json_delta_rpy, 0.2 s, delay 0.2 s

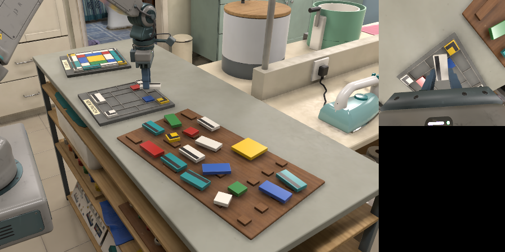R 568 326 69, 0 -1 -100, -49 -87 0, 32. Base. Camera 158 -732 561, 41 76 -51, 88 -48 0

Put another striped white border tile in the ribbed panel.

{"arm": {"position": {"x": -12.7, "y": 37.4, "z": -6.6}, "rotation": {"roll": 0.0, "pitch": 0.0, "yaw": 9.7}, "grip": 0.00}}
